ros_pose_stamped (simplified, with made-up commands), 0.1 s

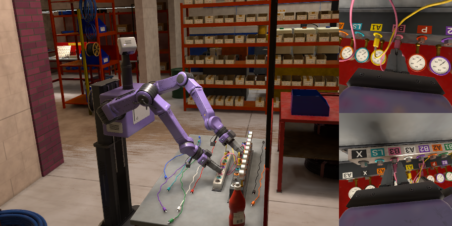R 632 -117 65, 71 30 -64, -38 92 1, 13. L 712 27 119, 76 -10 -64, 12 99 0, 5. Base. Camera 1113 -1666 859, -42 86 -29, 91 42 -5
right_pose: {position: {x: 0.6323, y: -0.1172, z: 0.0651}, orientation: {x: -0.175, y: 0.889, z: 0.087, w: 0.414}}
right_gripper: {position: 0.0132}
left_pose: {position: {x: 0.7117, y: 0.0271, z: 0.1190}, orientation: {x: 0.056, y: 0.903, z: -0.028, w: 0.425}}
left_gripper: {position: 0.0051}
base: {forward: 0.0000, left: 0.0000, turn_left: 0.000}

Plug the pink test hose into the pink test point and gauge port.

right_pose: {position: {x: 0.6339, y: -0.1177, z: 0.0493}, orientation: {x: -0.176, y: 0.895, z: 0.085, w: 0.401}}
right_gripper: {position: 0.0003}
left_pose: {position: {x: 0.7114, y: 0.0264, z: 0.1189}, orientation: {x: 0.057, y: 0.905, z: -0.028, w: 0.421}}
left_gripper: {position: 0.0000}
base: {forward: -0.0002, left: 0.0000, turn_left: 0.000}
